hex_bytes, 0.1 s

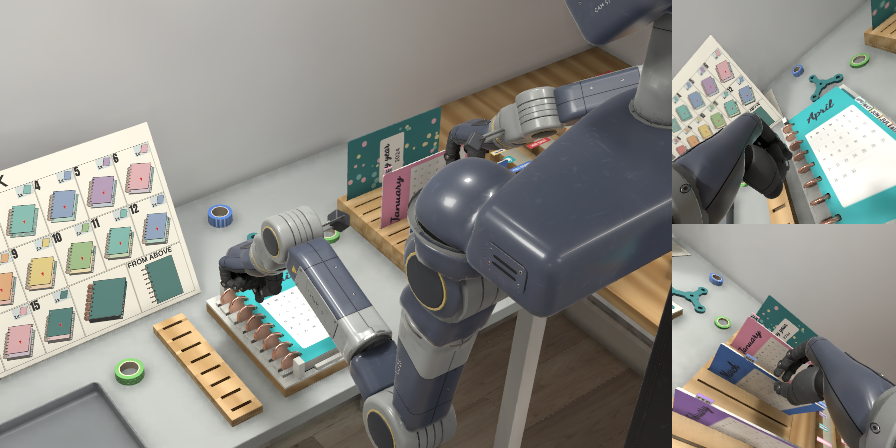R 250 1092 1519, -6 99 8, -58 -10 81, 4, tips 15 38 125, 24 57 125, 6 57 125, -10 41 66, -22 39 59. L -85 1142 1256, 0 100 0, 59 0 -81, 0, tips 21 -44 80, 17 -48 124, 6 -44 75, -10 -40 66, -22 -38 60. Base. Camera 2049, 2 62 78, 100 -3 0

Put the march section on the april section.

7FF7FD820800800800F60800800800800800800800800800800800800800800800800800800800800800FFF800800800800800800800800800800800800800800800800800800
